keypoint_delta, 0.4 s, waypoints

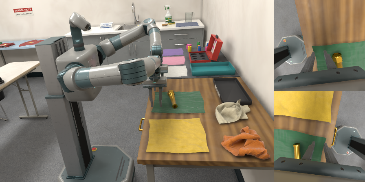R 57 636 1166, 0 100 0, -99 0 13, 39. L 89 636 1379, 0 100 0, 99 0 -14, 39. Base. Camera 1497, -4 42 91, 100 9 0

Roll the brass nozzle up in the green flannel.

R501529500 L499529500 B500500500
